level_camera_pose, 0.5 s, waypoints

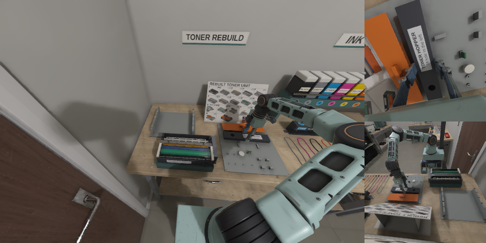R 429 637 512, -1 100 0, -11 0 -99, 55. Base. Camera 1560, 0 70 71, 100 0 0
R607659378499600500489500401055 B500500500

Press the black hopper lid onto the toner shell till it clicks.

R605647378499600500489500401046
